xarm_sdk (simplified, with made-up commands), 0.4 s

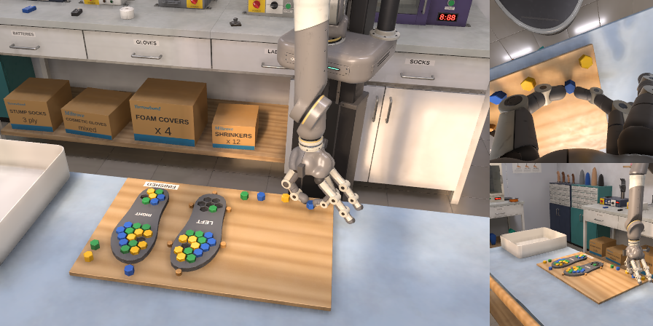R 411 164 42, 0 10 -99, 0 99 10, 12, tips 0 -21 158, 30 119 162, 0 14 160, -30 119 162. Base. Camera 1385 535 862, -71 -42 -56, -52 86 1
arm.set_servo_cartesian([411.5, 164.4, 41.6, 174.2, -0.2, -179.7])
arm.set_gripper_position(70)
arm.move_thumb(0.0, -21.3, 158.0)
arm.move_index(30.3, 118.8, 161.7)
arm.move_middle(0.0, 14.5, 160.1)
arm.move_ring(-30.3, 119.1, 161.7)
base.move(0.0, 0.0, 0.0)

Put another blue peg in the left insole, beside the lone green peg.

arm.set_servo_cartesian([432.1, 134.5, 62.9, 174.6, 0.3, -176.3])
arm.set_gripper_position(0)
arm.move_thumb(0.0, -19.1, 157.1)
arm.move_index(30.3, 116.2, 163.5)
arm.move_middle(0.0, 11.8, 159.2)
arm.move_ring(-30.3, 116.4, 163.8)
base.move(0.1, 0.0, 0.0)
